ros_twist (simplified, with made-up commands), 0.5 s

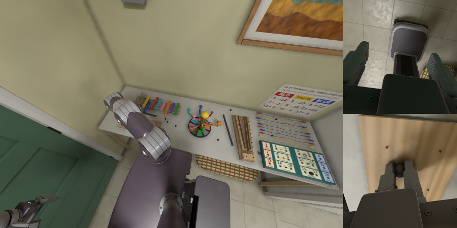R 474 -424 21, 0 0 -100, 28 -96 0, 16. L 423 159 312, 0 0 -100, 0 -100 0, 94. Base. Head -75 58. Camera -39 -68 922, 14 -51 -85, -97 -26 0

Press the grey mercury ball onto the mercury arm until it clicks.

right_twist: {linear: {x: -0.072, y: -0.012, z: 0.130}, angular: {x: -0.01, y: 0.00, z: -0.07}}
right_gripper: {position: 0.000}
left_twist: {linear: {x: 0.000, y: 0.000, z: 0.000}, angular: {x: 0.00, y: 0.00, z: 0.00}}
left_gripper: {position: 0.094}
cmd_vel: {linear: {x: 0.000, y: 0.000}, angular: {z: 0.000}}
head: {pan: 0.00, tilt: 0.00}
